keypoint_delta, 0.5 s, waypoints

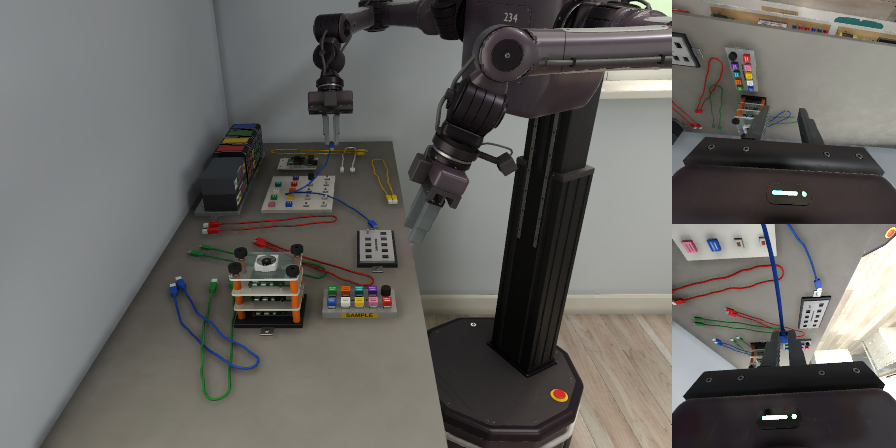R -23 430 1249, 1 87 -50, 100 0 1, 11. L 112 395 720, -37 93 0, 0 0 -100, 40. Base. Camera 640, -1 47 88, 100 3 0

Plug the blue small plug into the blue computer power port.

R485499643449501529421500506 L500500499500501501500501501 B500500500
